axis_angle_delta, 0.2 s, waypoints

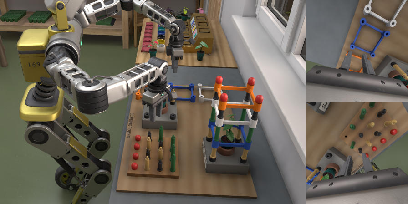R 385 -296 154, 1 1 -100, -70 -72 -1, 30. L 539 101 141, 0 0 -100, 0 -100 0, 30. Base. Camera 221 -1229 854, 13 82 -56, 99 -14 3

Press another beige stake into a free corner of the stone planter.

right position: -2.2 -3.0 -3.2; rotation: -0.03 0.08 -1.00 7.8
left position: 0.0 0.0 0.0
base: 0.0 0.0 0.0
